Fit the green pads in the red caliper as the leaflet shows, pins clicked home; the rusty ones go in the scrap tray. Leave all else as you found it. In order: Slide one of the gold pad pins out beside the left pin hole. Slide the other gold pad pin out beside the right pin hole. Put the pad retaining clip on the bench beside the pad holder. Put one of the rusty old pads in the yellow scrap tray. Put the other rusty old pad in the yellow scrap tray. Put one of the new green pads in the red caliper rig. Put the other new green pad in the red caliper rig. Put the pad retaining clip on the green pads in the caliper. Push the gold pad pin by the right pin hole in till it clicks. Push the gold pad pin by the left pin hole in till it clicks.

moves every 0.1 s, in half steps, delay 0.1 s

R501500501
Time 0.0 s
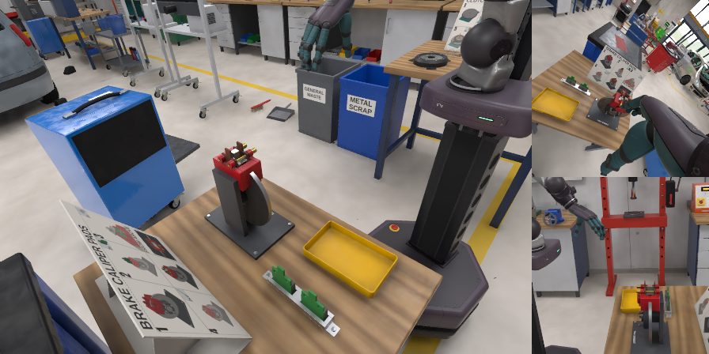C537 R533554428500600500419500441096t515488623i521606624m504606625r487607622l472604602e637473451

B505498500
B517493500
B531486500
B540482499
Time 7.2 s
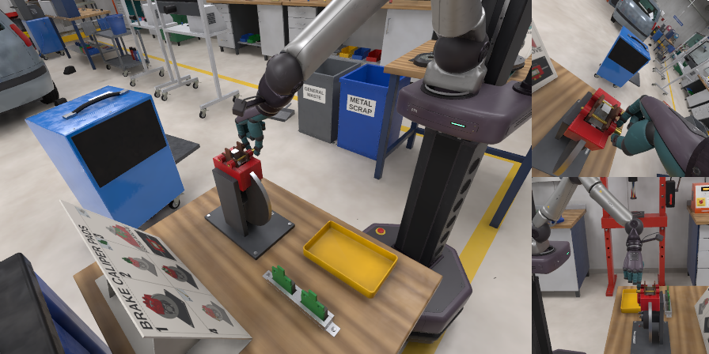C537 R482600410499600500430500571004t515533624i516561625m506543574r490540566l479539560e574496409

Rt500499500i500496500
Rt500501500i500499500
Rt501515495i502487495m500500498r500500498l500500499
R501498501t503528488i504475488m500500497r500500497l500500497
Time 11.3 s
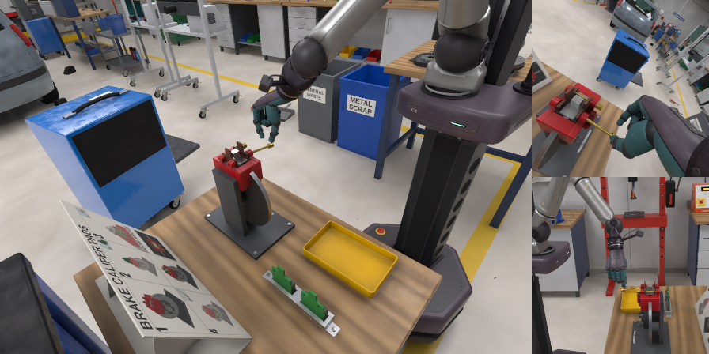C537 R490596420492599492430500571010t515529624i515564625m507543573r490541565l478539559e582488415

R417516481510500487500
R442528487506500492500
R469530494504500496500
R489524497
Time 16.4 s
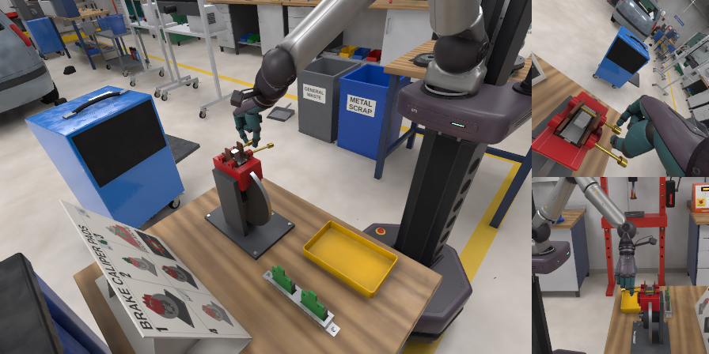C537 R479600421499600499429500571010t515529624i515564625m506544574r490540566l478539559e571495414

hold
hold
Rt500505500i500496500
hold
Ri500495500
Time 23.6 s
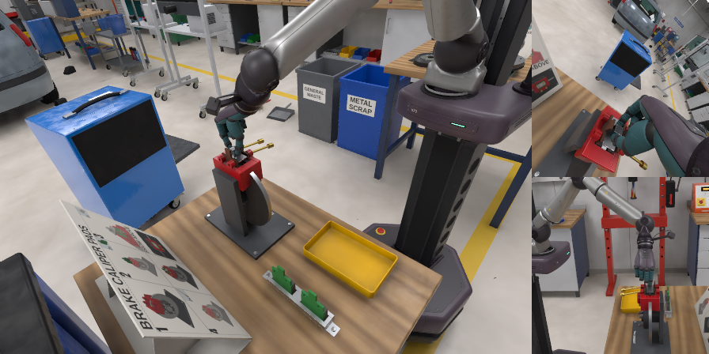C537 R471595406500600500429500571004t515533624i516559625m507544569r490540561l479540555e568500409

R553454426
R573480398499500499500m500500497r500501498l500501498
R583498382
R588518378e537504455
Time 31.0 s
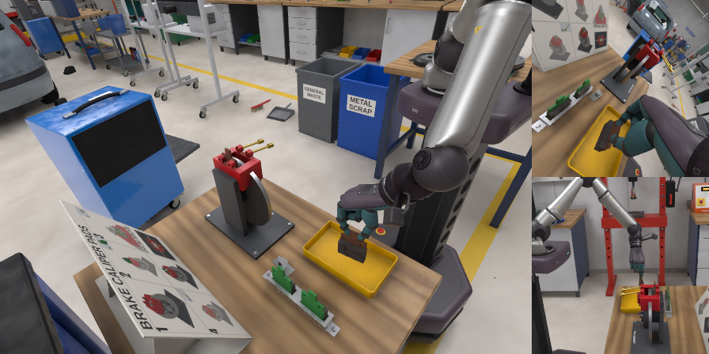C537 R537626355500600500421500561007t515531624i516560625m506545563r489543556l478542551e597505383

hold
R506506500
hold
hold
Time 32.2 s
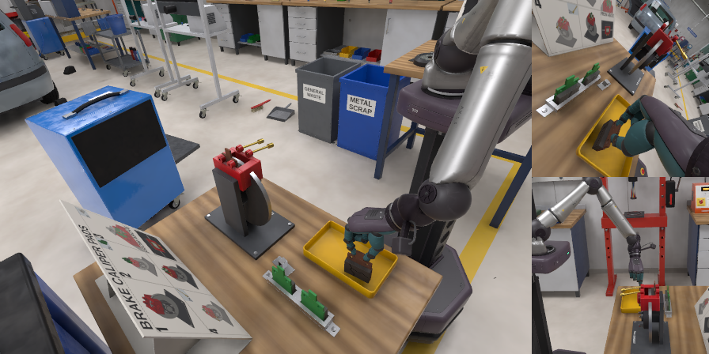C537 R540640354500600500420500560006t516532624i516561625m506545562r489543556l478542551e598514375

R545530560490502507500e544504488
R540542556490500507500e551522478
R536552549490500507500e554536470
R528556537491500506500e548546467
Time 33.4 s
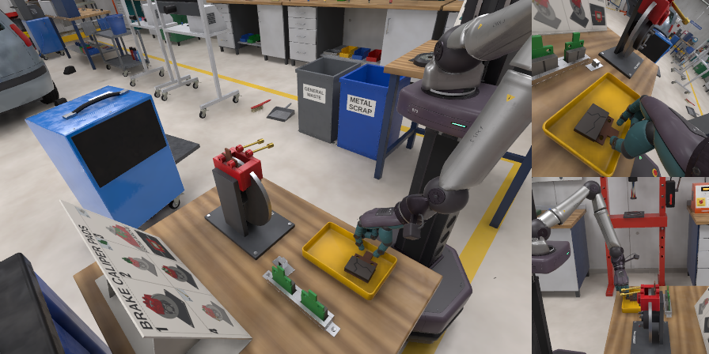C537 R550654368492599490420500560013t515527624i515566626m506545563r489543556l478542551e612523368

Rr500498507l500499503
R501496504m500498504r500500504l500500502
R501482504m500498504r500501503l501500502
R500460503500502500500r500500502l501500502
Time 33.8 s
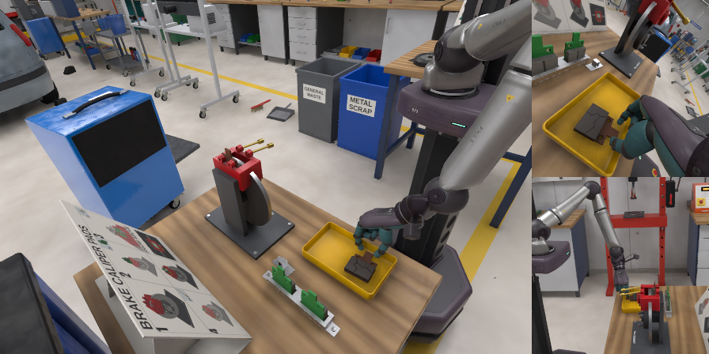C537 R550654368492599490420500560014t515526624i515567626m506543569r490541563l478540555e612523368

R493424504501502499500m500500502r500500502
R484392507501504499500m500501502l500500502
R463366514503504497500r500499501
R443356522503506497500r500499501l500500502e452386597
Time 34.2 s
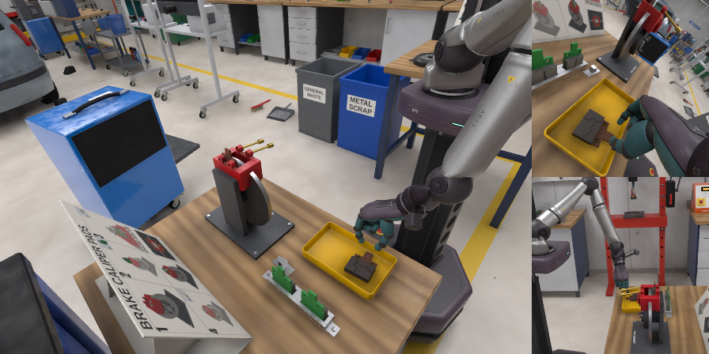C537 R550645368493599491421500561013t515526624i515567626m507542572r490541565l478539558e611514373

R425352526503506497500m500501501
R413352531504506496500l501500501
R409354533
R408354534504506496500
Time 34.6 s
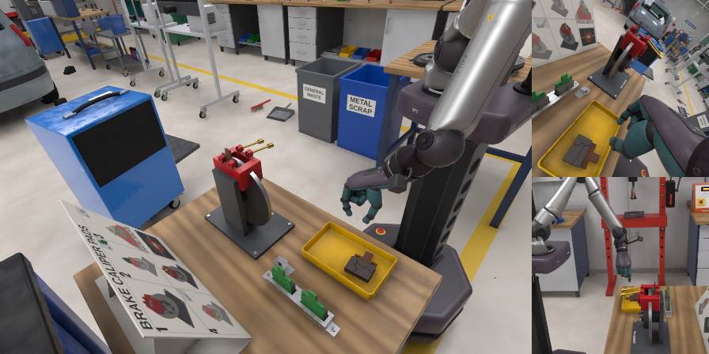C537 R540623371494600493423500563014t515526624i515567626m507543574r490540566l478539559e604497389

R403358536
R398366538504506499500
R388380545504506499500
R376398551504506496500
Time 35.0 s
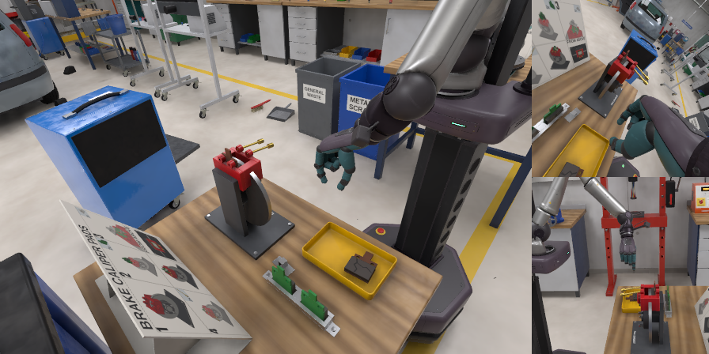C537 R525601376496600495424500565014t515526624i515567626m507543574r490540566l479539560e600488403

R366420558504506496500
R359442565503506497500
R355464569503506497500
R355482572503506497500
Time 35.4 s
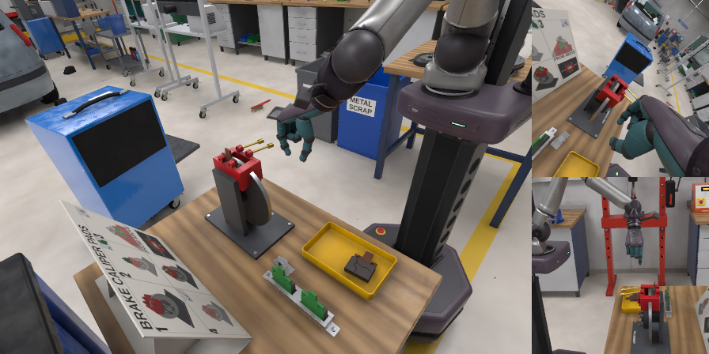C537 R505587384498600497427500568014t515526624i515567626m507543574r490540566l479539560e592487408

R353496573e401546504
R356506573503504500500e398554507
R372522566503504500500
R393538557
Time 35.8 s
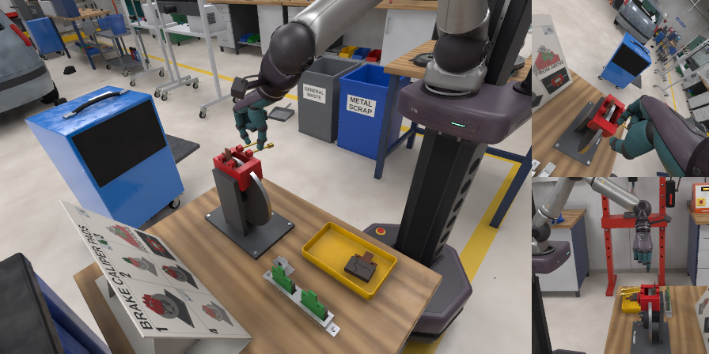C537 R482585395500600499429501570014t515526624i515567626m507543574r490540566l479539560e578494408

R430550537
R462552521500502500500
R486538508
hold
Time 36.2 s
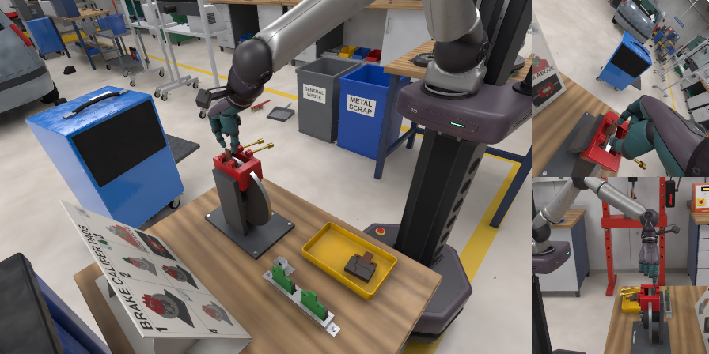C537 R468592402500600500430500571014t515526624i515567626m507543574r490540566l479539560e566502408

hold
hold
hold
Rt500505500i500494500
hold
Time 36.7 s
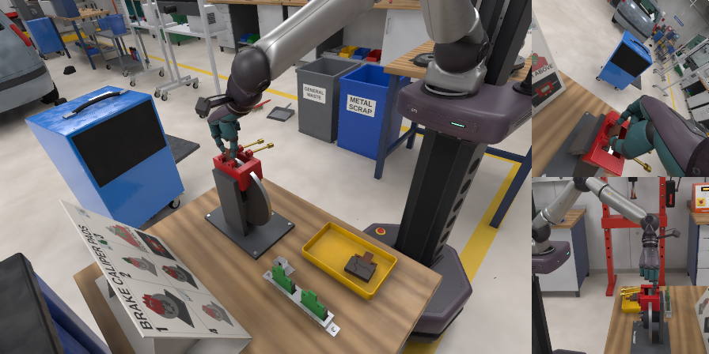C537 R467594402500600500430500571014t515526624i515567626m507543574r490540566l479539560e565503408

Rt499505500i500494500
Rt499500500i501494500
Rt500504499i501494499
Rt501511497i502489496m500500498r500500498l500500498
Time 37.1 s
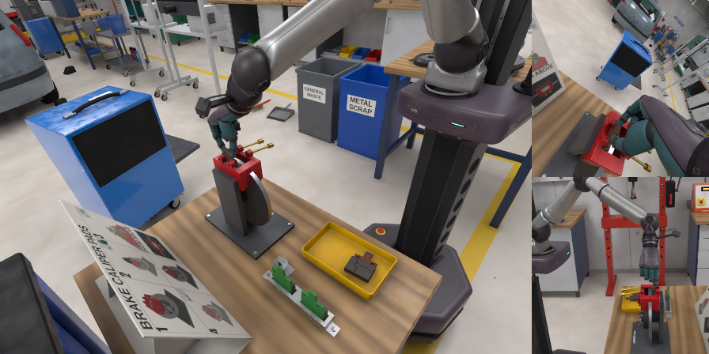C537 R467594402500600500430500571008t515529625i515562626m507543574r490540566l479539560e565503408

Rt502518494i503484493m500500497r500500497
Rt502518494i503484493m500500497l501500497
R501488501t502518494i502483494m500500497r500500497
R501472501m500500497r500500497l501501498
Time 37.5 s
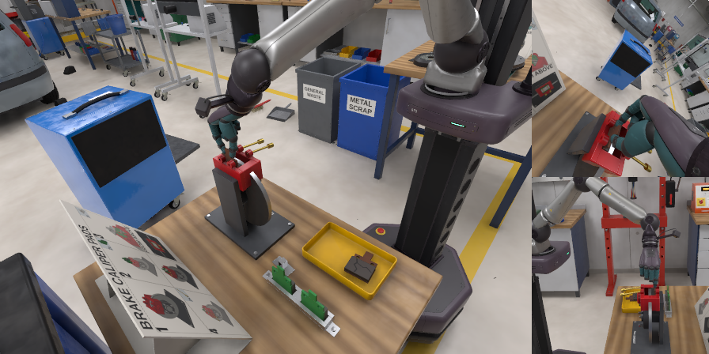C537 R467595402500600500430500571006t515531624i517560625m507543571r490540563l479539557e565503408

R501450501m500500497l500500498
R503426503t502517495m500500497r500500497l500500498
R508408500499500501500
R516392496m500500497r500501497l500501498
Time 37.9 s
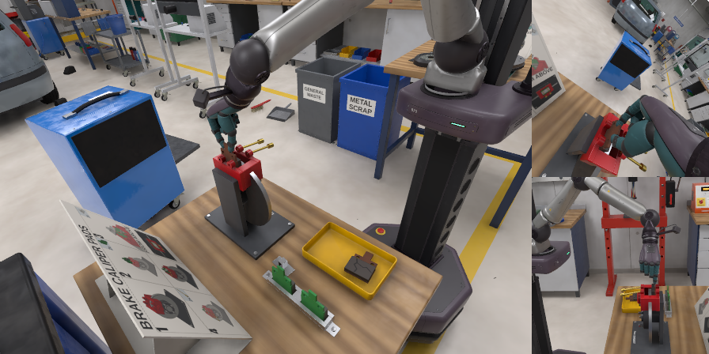C537 R467589402500600500430500571006t515531624i515560626m507544568r490540560l479540555e567501409

R541408479500498500500
R580444459500496500500
R615488438500494500500m500501498r500501498l500501498
R638516424500492500500
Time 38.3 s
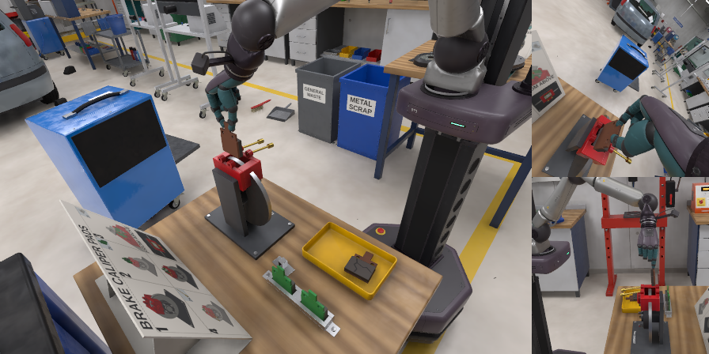C537 R472575400500600500429500571006t516531624i515560626m507544565r490541558l478541553e573495411

R642534423500492500500e577466490
R638552424500492500500r500502499
R627574429501492499500
R615598435501492499500
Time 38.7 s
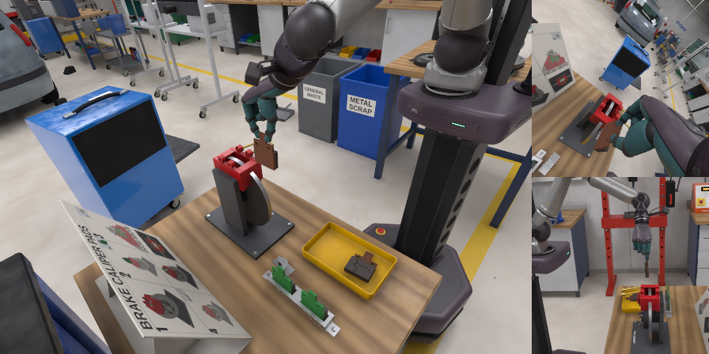C537 R493579388499600500427500568007t516531624i515560626m507545563r490542556l478542551e586489409

R600616442
R585632450499494499500
R573642457499494499500
R566648461499492499500
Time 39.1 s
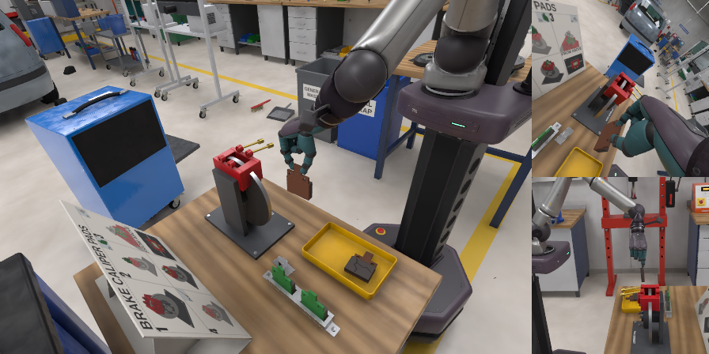C537 R510596377499600500424499565007t516531624i515560626m507545563r490543556l478542551e591491402

R560646464500492500500
R556638465500492500500e497572422
R550618471e498566432
R537590478e498554449
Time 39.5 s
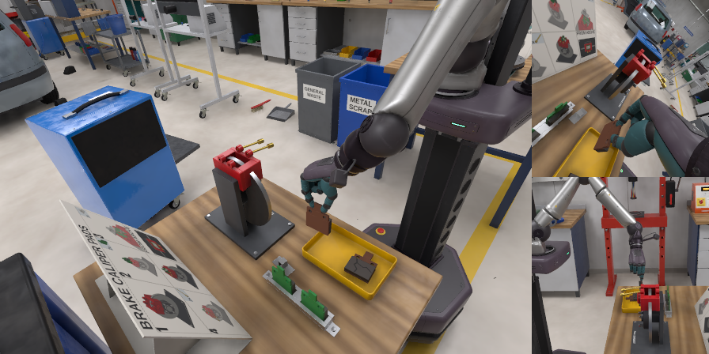C537 R519619371500600500422499562007t516531624i515560626m507545563r490543556l478542551e591501389

R526558486
R513530493
hold
hold
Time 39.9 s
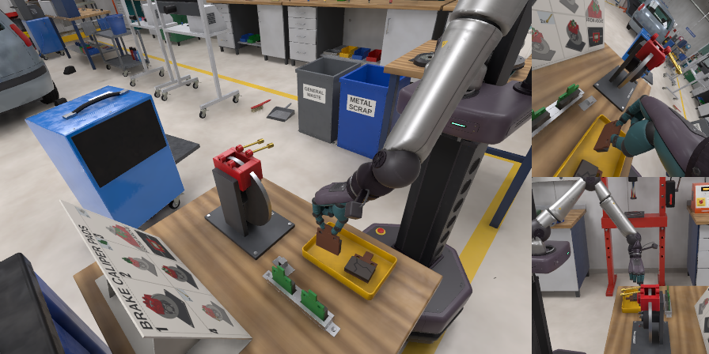C537 R524631367500600500421499561007t516531624i515560626m507545563r490543556l478542551e591508382

hold
R501498504500498500500
hold
hold
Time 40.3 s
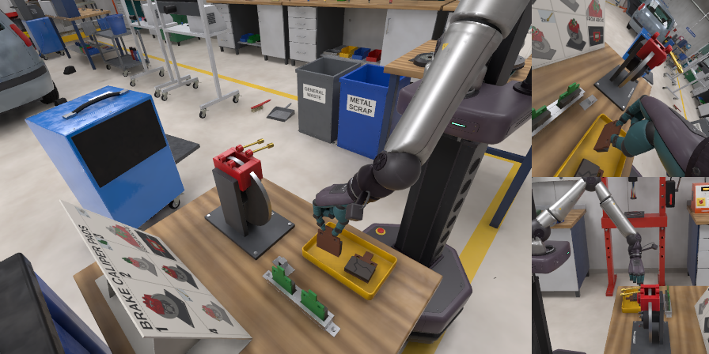C537 R524632367500600500421500561007t516531624i515560626m507545563r490543556l478542551e591509382

R500496503
hold
hold
R499496501
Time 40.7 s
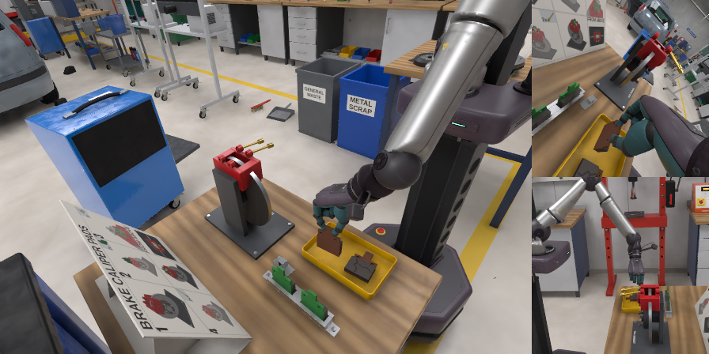C537 R524632368500600500420499560007t516531624i515560626m507545563r490543556l478542551e591508382

hold
R499496501
hold
hold
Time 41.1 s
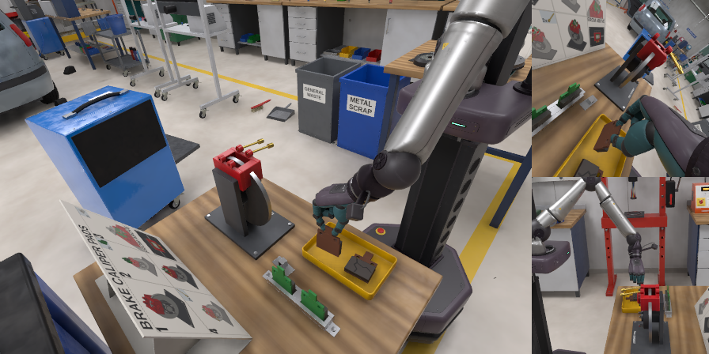C537 R524632367500600500420499560007t516531624i515560626m507545563r490543556l478542551e591508382

R499510501
R500526500
R501546501
R506558503497500500500
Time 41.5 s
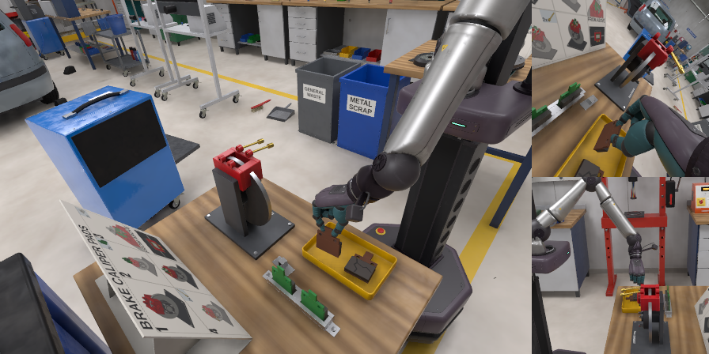C537 R524633367500600500420499560007t516531624i515560626m507545563r490543556l478542551e591510381

R518550521494500503500
R531538540491500506500
R540530553490500507500
R543530559490500507500
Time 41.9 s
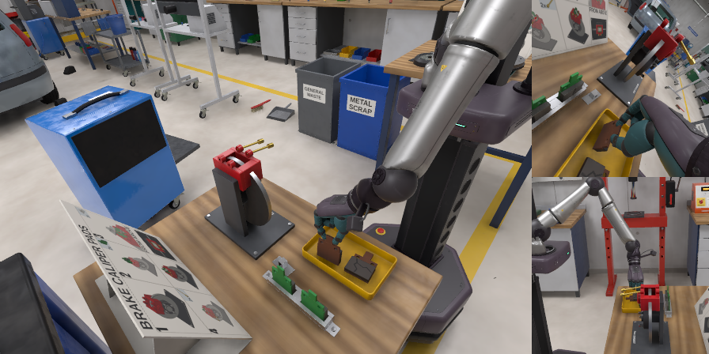C537 R526641369499600498420500560007t516531624i515560626m507545563r490543556l478542551e592515377

R540544556490500507500
R538554550490500507500
R528558537491500506500e549562455
R521548530494500506500t502513496i502487496e540556464
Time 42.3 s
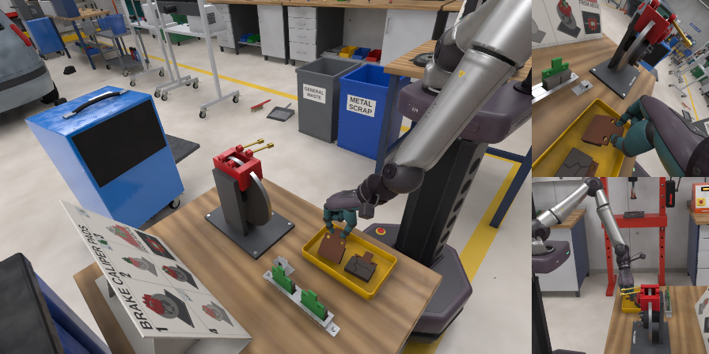C537 R532647377495600493420500560007t515531624i516560625m507545563r490543556l478542551e600518372

R514534520496500504500t501505499i501496499
R508524514t500499500i500501500
Rt500497500i500503500
R501504504t499495500i499505500
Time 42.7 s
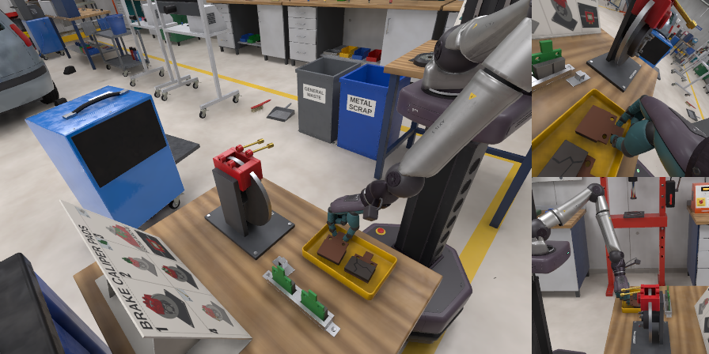C537 R535654381492599490420500560008t515530625i516561626m507545563r490543556l478542551e606526367

Rt500496500i500506500m500500502r500498504l500499504
Rt500498500m500499507l500499503
Ri500502500m500499505r500498507l501498506
Rt500501500r500499504l501500503
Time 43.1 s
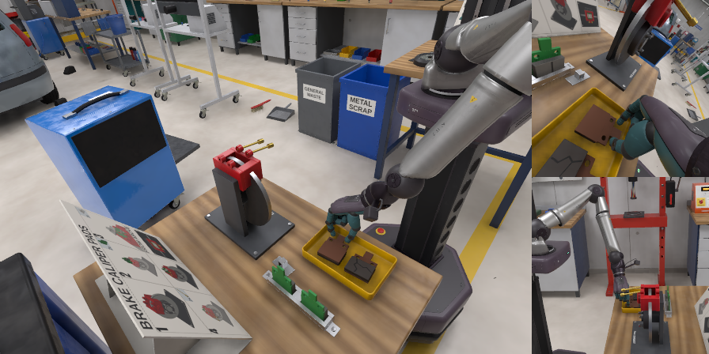C537 R535654381492599490420499560015t515525624i515567626m507544566r490542559l478541554e606527367

Rm499499504r500500504l500500503
Rr500500502l500500502
Rr500500502
R501500504m500500502r500500502
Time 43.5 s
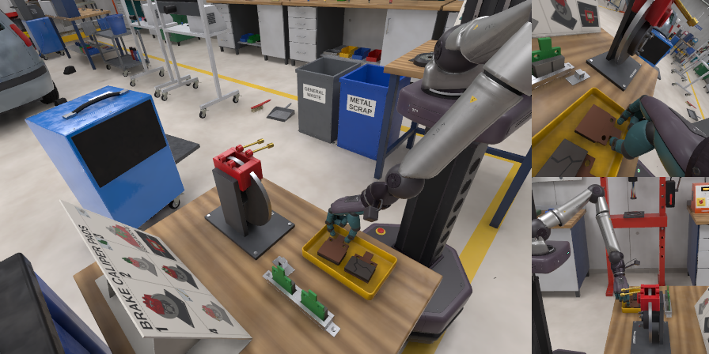C537 R535654381492599490420499560014t515526624i515568626m506542571r490541564l478540558e606527367

Rm500501502l501500501
Rr500499501
Rl500499501
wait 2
R500482500500502500500
